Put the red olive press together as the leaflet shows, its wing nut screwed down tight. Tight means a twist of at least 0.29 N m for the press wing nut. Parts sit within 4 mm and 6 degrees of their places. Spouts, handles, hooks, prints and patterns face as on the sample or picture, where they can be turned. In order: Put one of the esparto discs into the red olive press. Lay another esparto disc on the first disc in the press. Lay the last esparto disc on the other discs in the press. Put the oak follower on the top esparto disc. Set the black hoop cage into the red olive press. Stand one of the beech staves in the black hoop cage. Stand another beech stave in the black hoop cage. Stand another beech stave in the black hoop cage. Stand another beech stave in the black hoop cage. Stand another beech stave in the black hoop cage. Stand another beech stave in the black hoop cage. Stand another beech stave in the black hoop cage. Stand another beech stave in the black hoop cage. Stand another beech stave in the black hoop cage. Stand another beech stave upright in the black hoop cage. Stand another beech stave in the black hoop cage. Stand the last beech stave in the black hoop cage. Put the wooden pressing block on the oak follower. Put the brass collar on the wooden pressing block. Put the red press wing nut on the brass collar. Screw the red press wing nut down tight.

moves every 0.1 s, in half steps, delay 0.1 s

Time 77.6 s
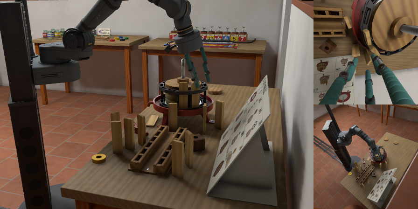C519 R543587571530595507460506592052e468497583

R522558476488510498500
R513542484490506498500
R508524492
R503510497
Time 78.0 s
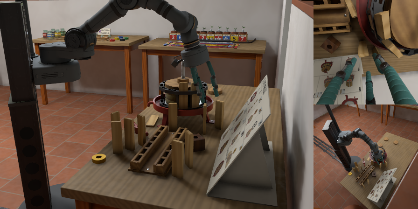C519 R548600564530595496467514593057e475504583

hold
R500500500
hold
R503512501
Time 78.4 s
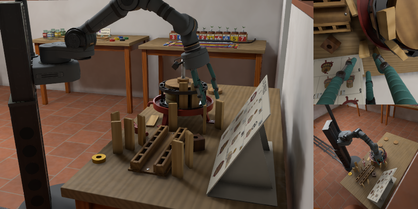C519 R549601564530595496467515593057e476505583

R504530500498500501500
R504540500
R506536500
R502524499
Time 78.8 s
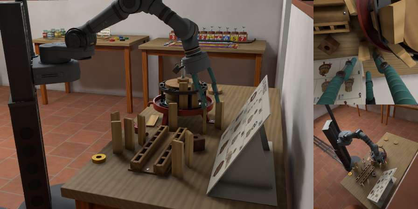C519 R550607564530595495467515593057e478508583

hold
R500502500
hold
R500500500500500500474
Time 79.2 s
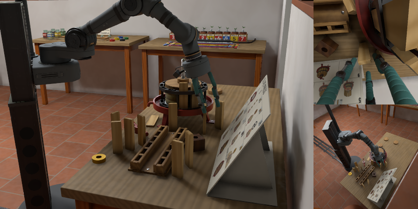C519 R550610564530595495467515593057e479510583

hold
hold
hold
hold
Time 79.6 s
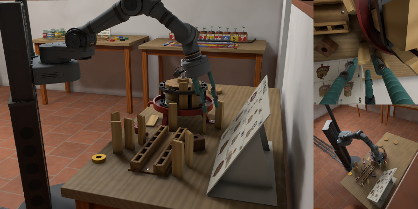C519 R550610564530595495467515593043e479510583

hold
hold
hold
hold
